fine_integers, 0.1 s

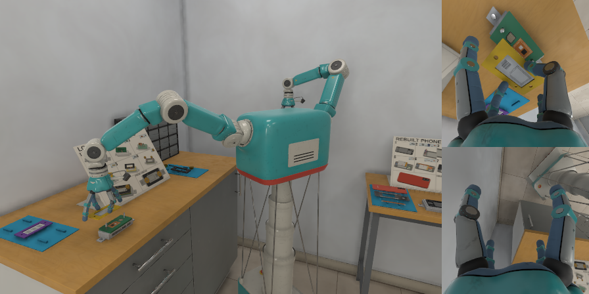R 318 -344 263, 0 0 -100, 0 100 0, 126, tips 0 -73 123, 72 0 123, 0 72 123, -72 0 123. L 47 811 88, 0 0 -100, -84 -54 0, 41, tips 0 28 123, 75 0 122, 0 -27 123, -75 0 122. Base. Camera -908 914 536, 82 -51 -26, -53 -85 -2
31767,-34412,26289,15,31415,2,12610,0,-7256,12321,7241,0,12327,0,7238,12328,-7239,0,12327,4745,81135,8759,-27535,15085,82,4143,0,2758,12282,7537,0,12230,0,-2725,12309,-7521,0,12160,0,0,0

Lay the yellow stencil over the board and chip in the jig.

31756,-34400,26292,14,31413,-4,12610,0,-7253,12323,7235,0,12329,0,7235,12329,-7235,0,12329,4624,80974,8752,-27546,15088,85,2695,0,1163,11588,7529,0,12236,0,-375,11257,-7528,0,12154,1,0,-1
